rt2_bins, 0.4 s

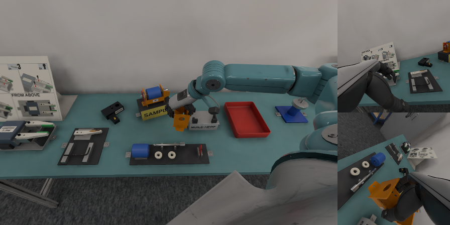R 423 -300 133, 12 -22 -97, 60 79 -11, 48, tips 14 12 125, 21 76 125, 4 76 125. L 461 264 204, 14 -44 -89, -97 11 -21, 74, tips 15 -2 125, 21 -92 126, 4 -91 125. Base. Head -33 48. Camera 111 -43 586, 57 -36 -74, -54 -84 0

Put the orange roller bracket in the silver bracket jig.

0 126 109 128 130 126 72 166 128 128 128 128 128 128 128 128 128 128 128 128 128 128 128 58 128 128 128 128 128 128 128 128 128 128 128 128 128 128
